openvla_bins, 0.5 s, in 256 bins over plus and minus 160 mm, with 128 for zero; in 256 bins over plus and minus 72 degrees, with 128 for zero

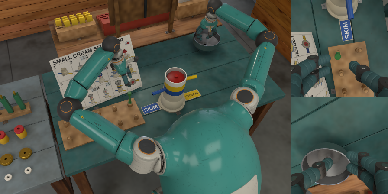R 333 -340 1523, -2 43 90, -100 -1 -2, 22, tips 0 -20 146, 12 19 147, -12 19 147. L -81 -78 1262, 24 55 80, 17 79 -59, 30, tips 0 24 146, 12 -23 146, -12 -23 147. Base. Camera 1174, 2 -60 -80

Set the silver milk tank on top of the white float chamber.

163 99 197 134 118 114 47 128 128 128 128 128 128 128 128 128 128 128 128 128 128 128 61 128 128 128 128 128 128 128 128 128 128 128 128
